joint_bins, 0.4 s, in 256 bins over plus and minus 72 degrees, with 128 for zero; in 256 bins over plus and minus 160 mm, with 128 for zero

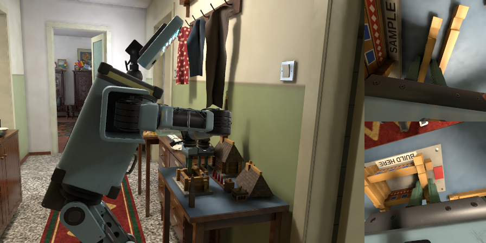R joints 108 2 -104 98 -97 76 -83, 375 64 70, 0 0 -100, -1 100 0, 14. L joints 95 41 -93 91 -104 76 -41, 516 232 16, 0 0 -100, -100 6 0, 25. Torso joints 437. Base. Camera -41 -1168 517, 29 94 -16, 96 -29 3

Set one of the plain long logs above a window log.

128 128 128 128 128 128 128 58 127 128 128 128 128 127 128 0 128 128 128 128
